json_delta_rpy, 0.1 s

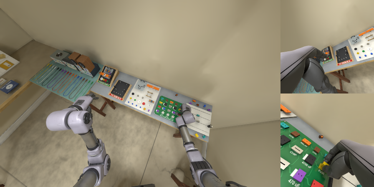R 437 -426 39, 8 -4 -100, 87 -48 9, 2, tips 14 38 123, 21 55 125, 5 55 125, -12 43 55, -28 40 51. L 428 264 373, 7 6 -100, -99 15 -6, 96, tips 15 12 123, 26 -105 124, 5 -106 125, -16 -106 122, -40 -102 103. Base. Head -6 64. Camera 222 -6 930, 43 -4 -90, -10 -100 0

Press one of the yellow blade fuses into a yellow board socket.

{"right": {"position": {"x": 0.9, "y": 0.0, "z": 3.4}, "grip": 0.00}}
